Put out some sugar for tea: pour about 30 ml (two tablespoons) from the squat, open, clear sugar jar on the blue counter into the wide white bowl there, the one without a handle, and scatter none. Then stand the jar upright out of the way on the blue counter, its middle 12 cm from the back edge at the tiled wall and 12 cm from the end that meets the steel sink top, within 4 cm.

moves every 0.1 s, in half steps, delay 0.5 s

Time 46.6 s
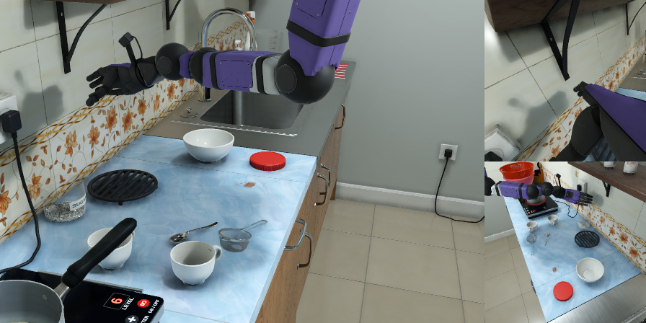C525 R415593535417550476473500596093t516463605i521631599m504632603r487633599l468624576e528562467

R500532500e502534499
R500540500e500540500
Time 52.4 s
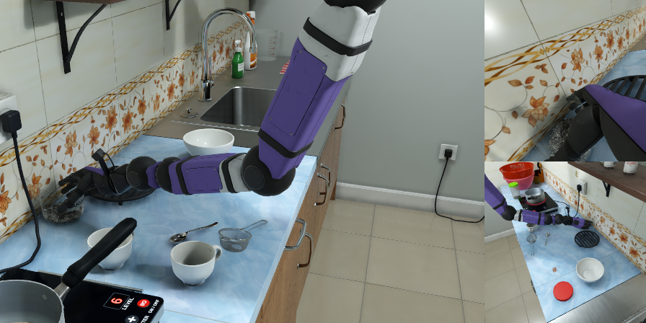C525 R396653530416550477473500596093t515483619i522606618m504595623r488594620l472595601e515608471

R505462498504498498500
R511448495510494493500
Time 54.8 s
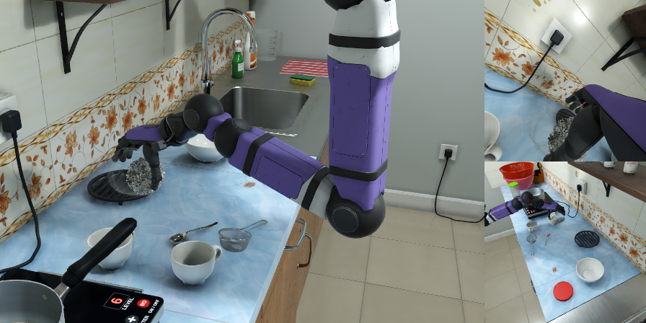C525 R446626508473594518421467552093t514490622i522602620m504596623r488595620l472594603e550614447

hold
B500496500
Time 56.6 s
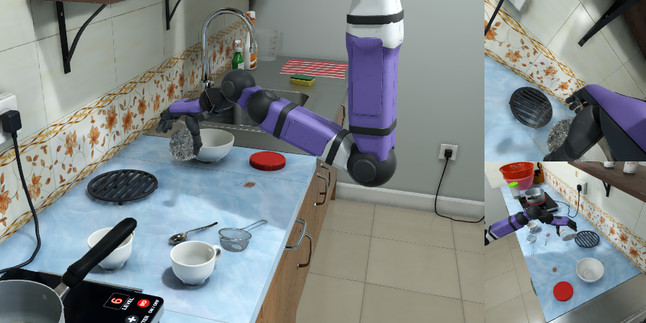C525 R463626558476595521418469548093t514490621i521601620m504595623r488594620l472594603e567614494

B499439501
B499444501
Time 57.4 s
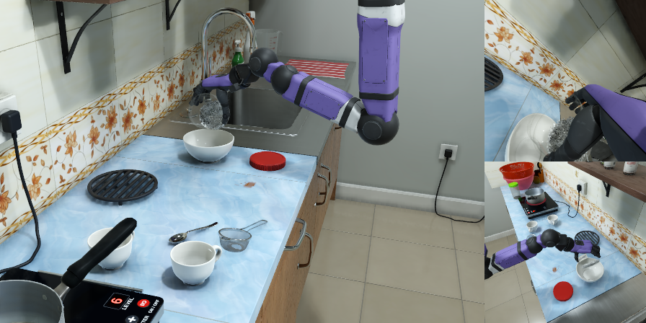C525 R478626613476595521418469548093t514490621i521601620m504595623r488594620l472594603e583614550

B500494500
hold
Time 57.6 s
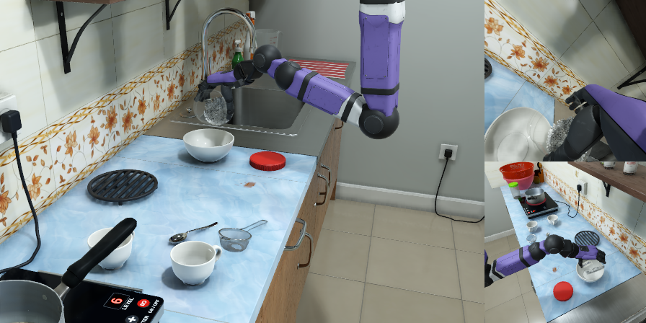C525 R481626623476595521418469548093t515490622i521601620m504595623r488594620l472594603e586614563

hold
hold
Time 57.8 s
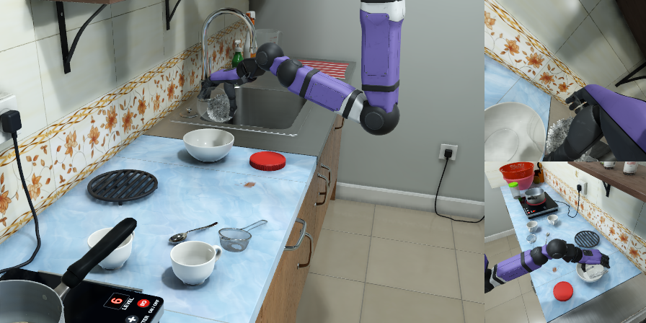C525 R482626628476595521418468548093t515490622i521601620m504595623r488594620l472594603e587614566

Rt498522502
hold
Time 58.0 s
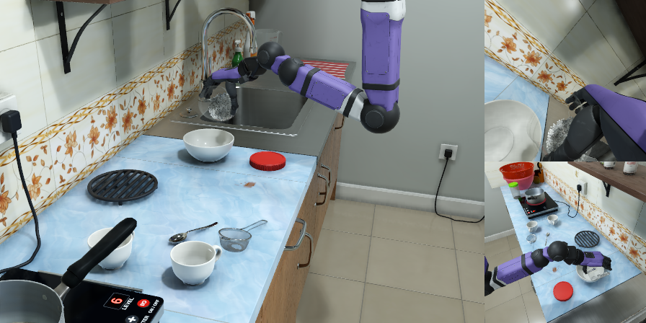C525 R483626630476595521418469548093t515490622i521601620m504595623r488594620l472594603e588614570

hold
R495504498508492494500
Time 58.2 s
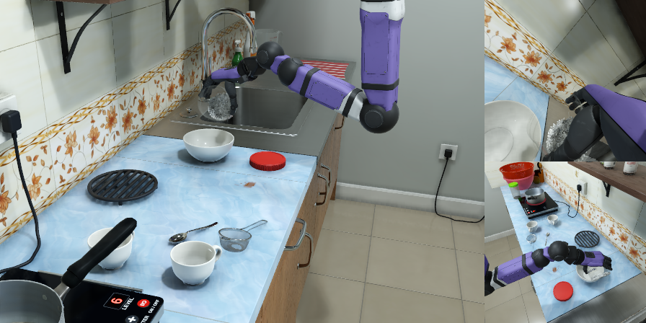C525 R482626630476595521418468548093t515490622i521601620m504595623r488594620l472594603e588614570

R489506496518482487500
R489508494521480484500
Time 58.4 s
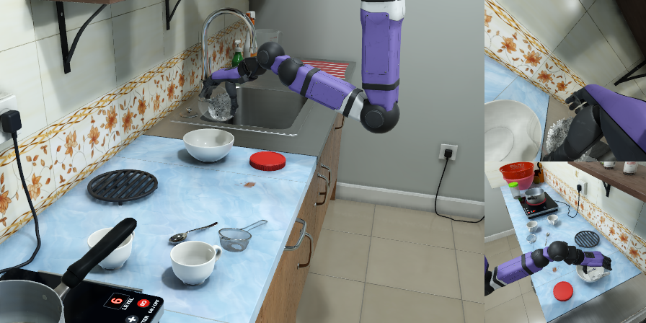C525 R483626630476595521418469548093t515490622i521601620m504595623r488594620l472594603e588614570

R490510493521480484500
R490510493522480486500
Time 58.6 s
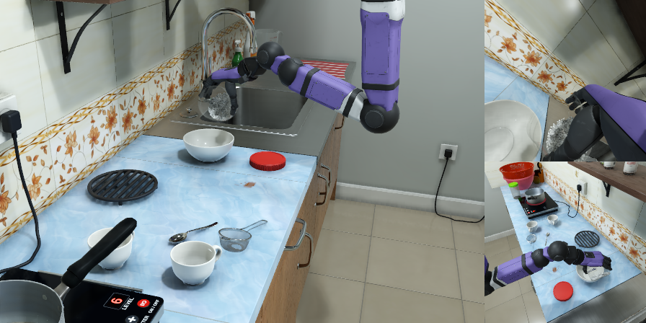C525 R483626630476595521418469548093t515490621i521601620m504595623r488594620l472594603e588614570

R490510493523482488500
R491510491523482488500
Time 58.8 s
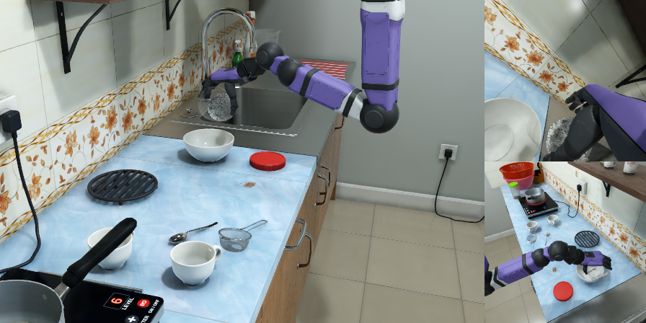C525 R482627630478594524415469543093t515490621i521601620m504595623r488594620l472594603e588614570

R491510489523482488500
R491506491524482489500
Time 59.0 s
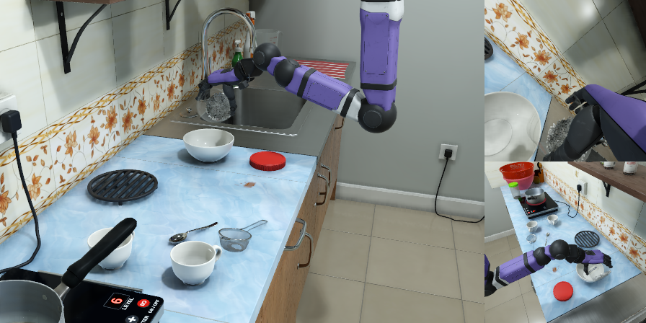C525 R481628629482593532409472531093t515490621i521601620m504595623r488594620l472594603e586614571

R491500489524482489500
R492496488524484489500
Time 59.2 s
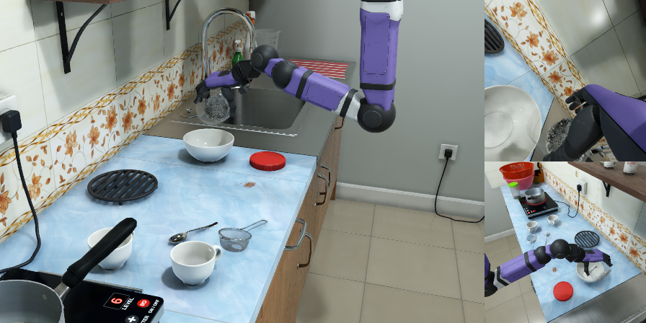C525 R480629629484591539406474523093t515490621i521601620m504595623r488594620l472594603e586614572

R492494488525484491500
R494494487525482493500
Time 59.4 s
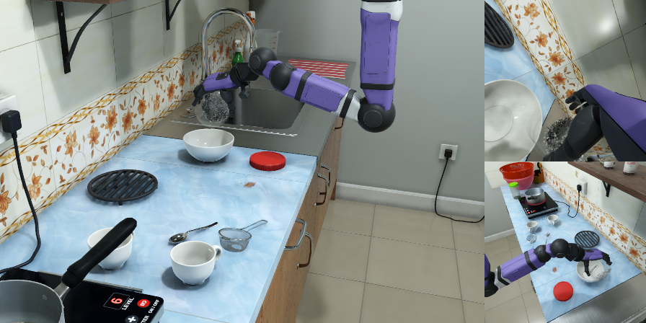C525 R479630628485589544404476516093t515490621i521601620m504595623r488594620l472594603e586614572

R496496486524484496500t497522502i499488503r501495501
R497496488522486501500
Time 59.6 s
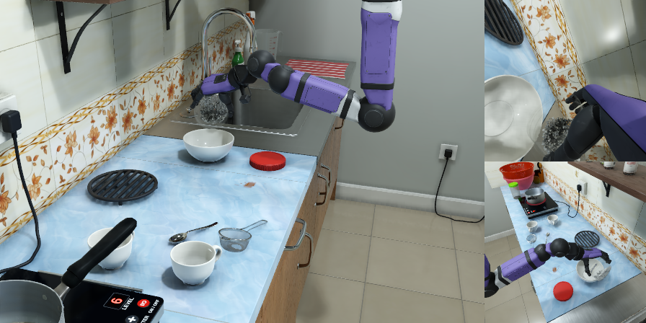C525 R478630627486584552402480505093t515490621i521601620m504595623r488594620l472594603e586614573

R498498490521486502500
R500500491516488502500r501497500
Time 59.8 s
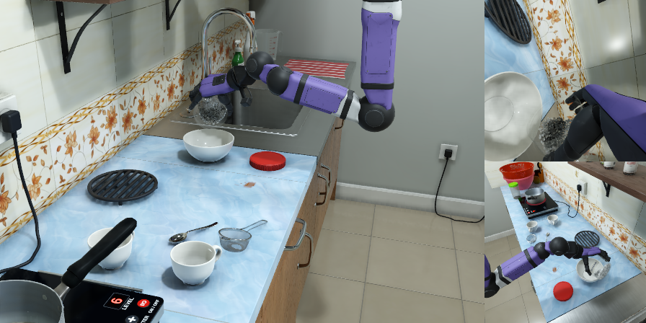C525 R477630626486581557402483500093t515490621i521601620m504595623r488594620l472594603e586614573

R498500495510492502500
R499500498
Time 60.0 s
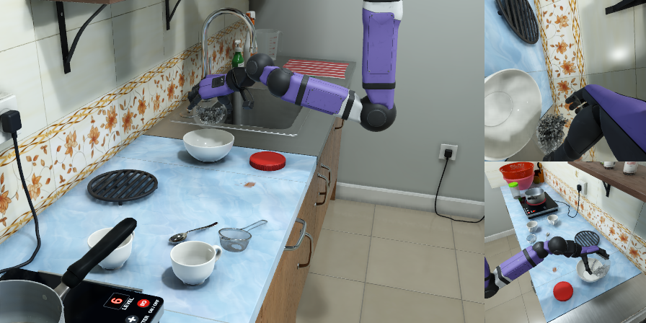C525 R477629625483575564401485492093t515490621i521601620m504595623r488594620l472594603e587614574

hold
Rr500495501
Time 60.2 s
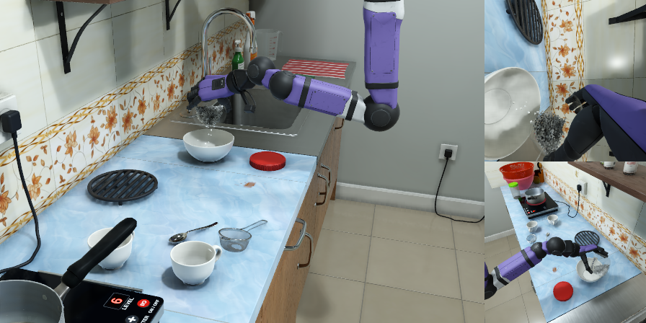C525 R476629624480570569402486486093t514489621i521601620m504595623r488594620l472594603e589614574

hold
hold
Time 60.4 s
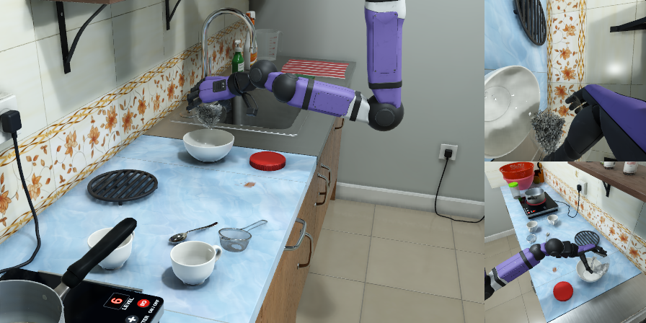C525 R476628623476565572403486480093t514489621i521601620m504595623r488594620l472594603e592613573

hold
R499500498502500499500t499522502m500490501r500497500
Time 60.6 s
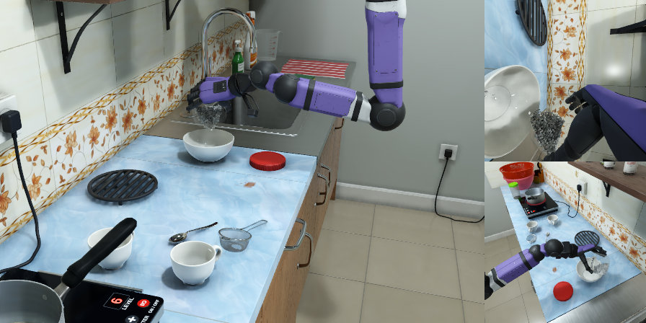C525 R476628623476565572403486480093t514489621i521601620m504595623r488594620l472594603e592613573

hold
R500498500
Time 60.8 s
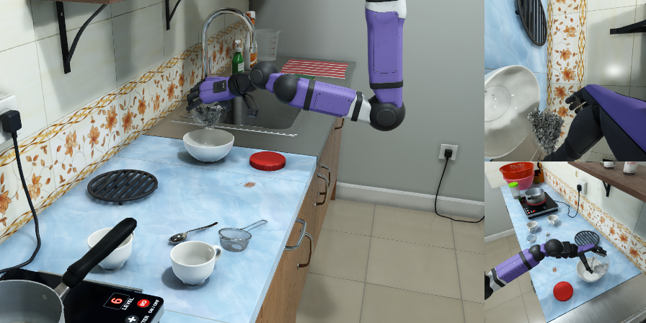C525 R476628623476565572403486480093t514489621i521601620m504595623r488594620l472594603e592613573

hold
Rr500496501
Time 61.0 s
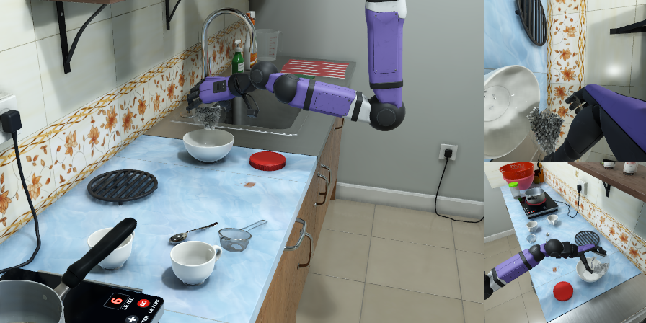C525 R476628623476565572403486480093t514489621i521601620m504595623r488594620l472594603e592613573

R500500500
hold
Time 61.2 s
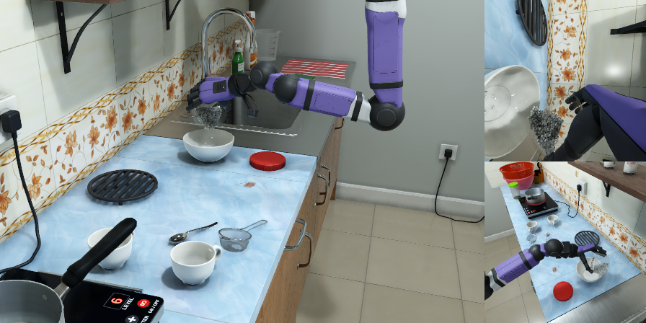C525 R476628623476565572403486480093t514489621i521601620m504595623r488594620l472594603e592613573

hold
hold
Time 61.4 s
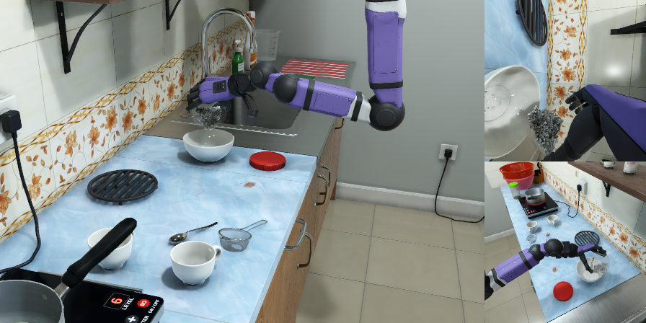C525 R476628623476565572403486480093t514489621i521601620m504595624r488594620l472594603e592613573

Ri500488503r501497500
hold
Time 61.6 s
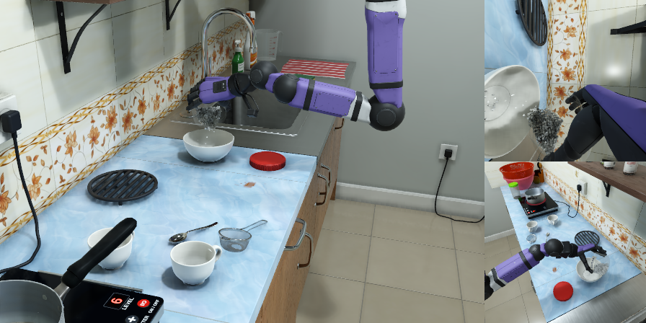C525 R476628623476565572403486480093t514489621i521601620m504595624r488594620l472594603e592613573

hold
hold
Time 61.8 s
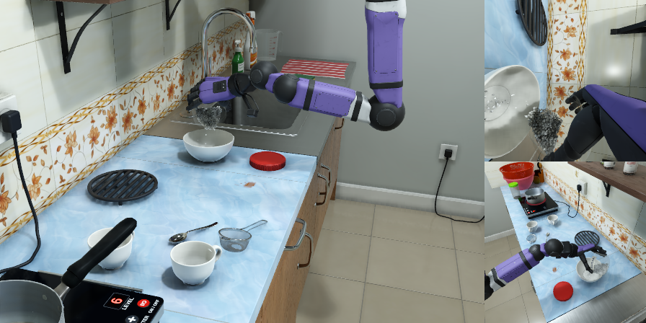C525 R476628623476565572403486480093t514489621i521601620m504595624r488594620l472594603e592613573

hold
hold
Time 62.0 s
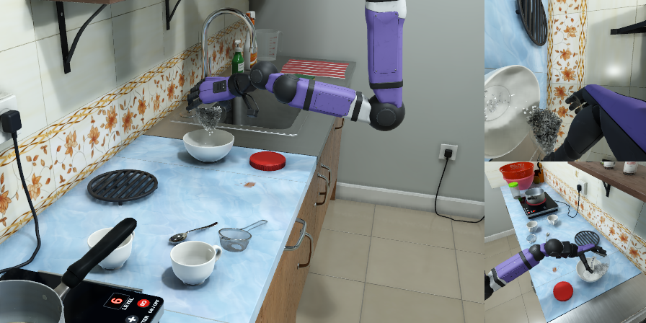C525 R476628623476565572403486480093t514489621i521601620m504595624r488594620l472594603e592613573

hold
hold
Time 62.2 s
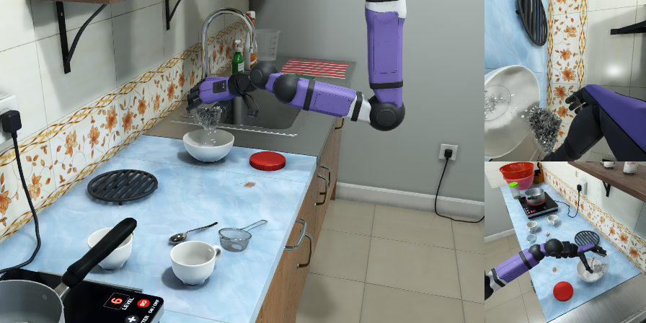C525 R476628623476565572403486480093t514489621i522601620m504595624r488594620l472594603e592613573

hold
hold
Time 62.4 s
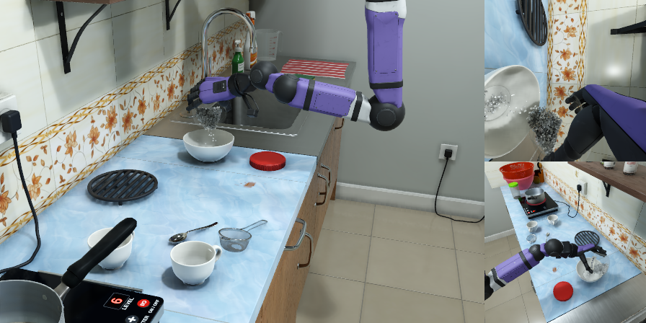C525 R476628623476565572403486480093t514489621i522601620m504595624r488594620l472594603e592613573

hold
hold
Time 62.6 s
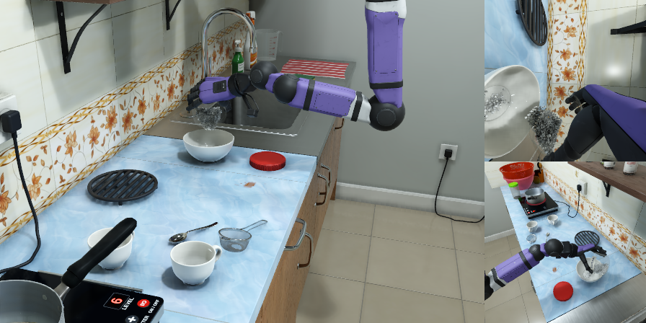C525 R476628623476565572403486480093t514489621i522601620m504595624r488594620l472594603e592613573

Rt500522502r500496501
hold
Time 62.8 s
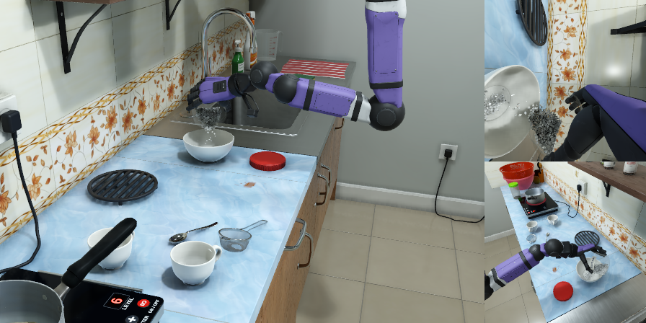C525 R476628623476565572403486480093t514489621i522601620m504595624r488594620l472594603e592613573

hold
hold
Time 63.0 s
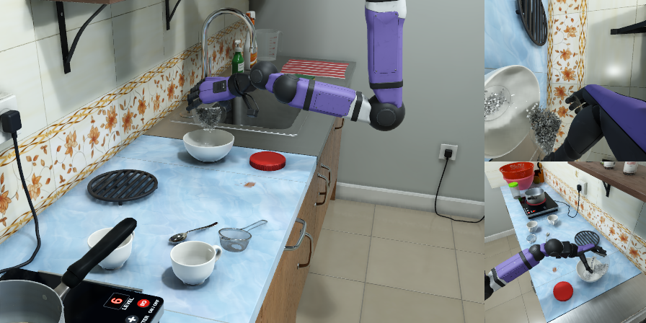C525 R476628623476565572403486480093t514489621i522601620m504595624r488594620l472594603e592613573

R499500498503498501500r500498500
hold
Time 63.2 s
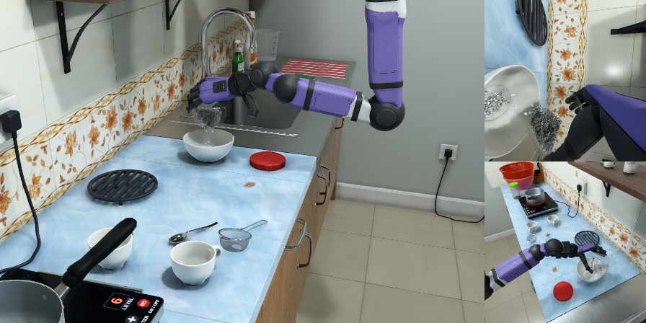C525 R476628623476565572403486480093t514489621i522601620m504595624r488594620l472594603e592613573

R502500499502498499500
hold
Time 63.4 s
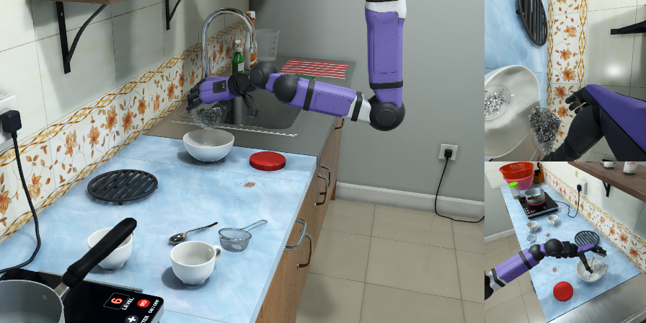C525 R476628623476565572403486480093t515489621i522601620m504595624r488594620l472594603e592613573

Rt498522502r500496500
hold
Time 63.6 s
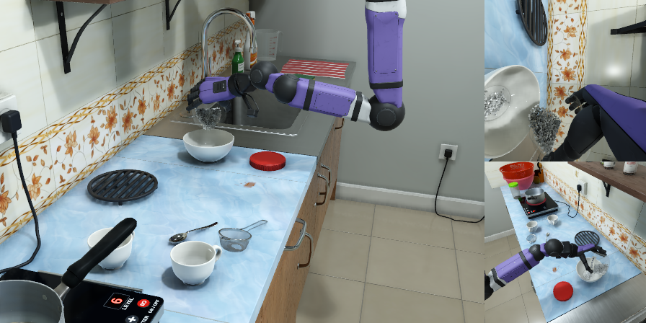C525 R476628623476564573403486480093t515489621i522601620m504595624r488594621l472594603e592613573

hold
hold
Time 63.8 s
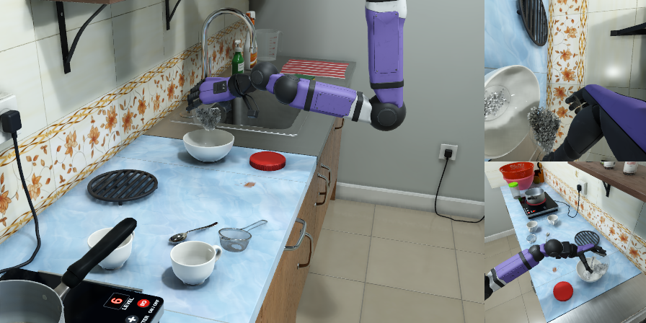C525 R476628623475564573403486479093t515489621i522601620m504595624r488594620l472594603e593613573

hold
hold
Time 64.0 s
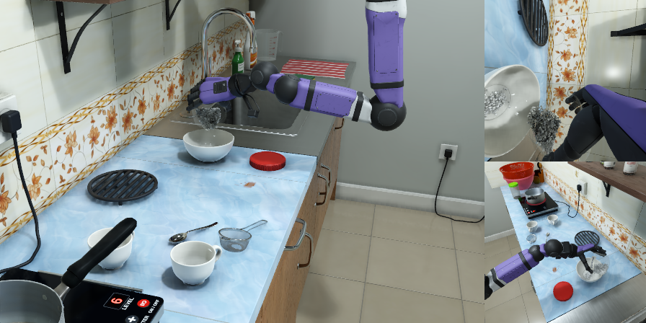C525 R476628623475563573403487478093t515489621i522601620m504595624r488594620l472594603e593613573

hold
hold
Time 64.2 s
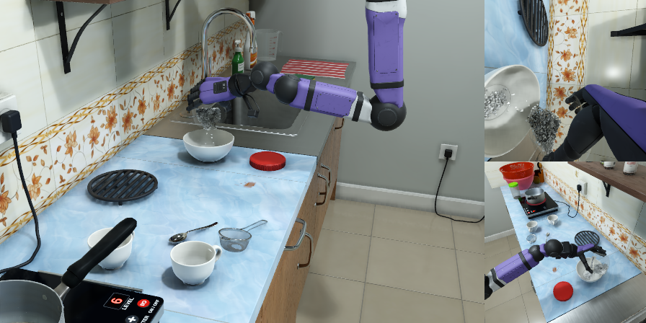C525 R476628623475563573403487478093t515489621i522601620m504595624r488593620l472594603e593613573

hold
hold
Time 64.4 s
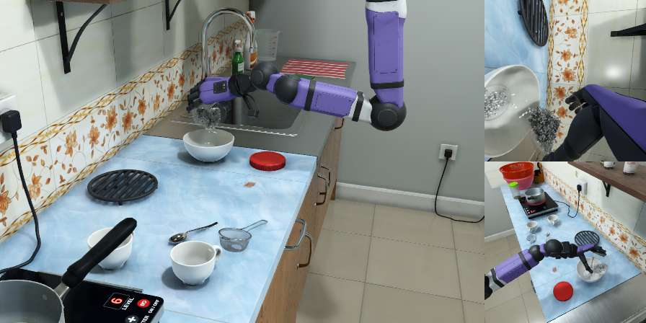C525 R476628623475563573403487478093t515489621i522601620m504595624r488593620l472594603e593613573

hold
hold
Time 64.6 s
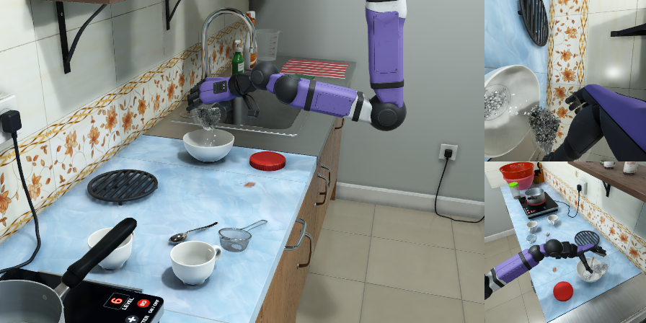C525 R476628623475563573403487478093t515489621i522601620m504595624r488593620l472594603e593613573

Rt497523502r501495501
hold
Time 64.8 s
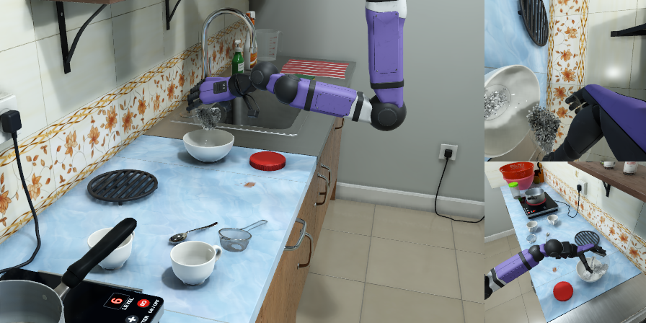C525 R476628623475563573403487478093t515489621i522601620m504595624r488593620l472594603e593613573

hold
Rr500496500
